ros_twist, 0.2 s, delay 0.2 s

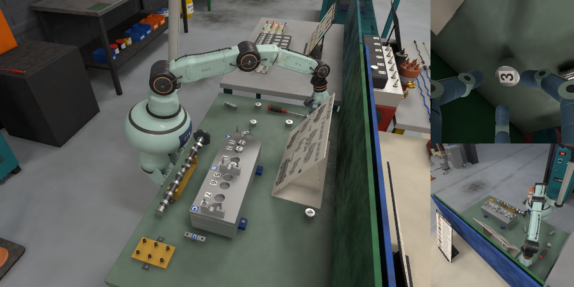R 676 276 60, 25 -5 -97, -32 94 -13, 49, tips 0 -33 147, 28 16 146, -28 16 146. Base. Camera 584 -1019 945, -26 70 -66, 94 33 -2

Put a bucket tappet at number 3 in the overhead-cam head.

twist: {linear: {x: 0.000, y: 0.002, z: -0.074}, angular: {x: 0.00, y: 0.00, z: 0.00}}
gripper: {position: 0.049}
thumb: {thumb_x: 0.000, thumb_y: 0.000, thumb_z: 0.000}
index: {index_x: 0.000, index_y: 0.000, index_z: 0.000}
middle: {middle_x: 0.000, middle_y: 0.000, middle_z: 0.000}
cmd_vel: {linear: {x: 0.000, y: 0.000}, angular: {z: 0.00}}
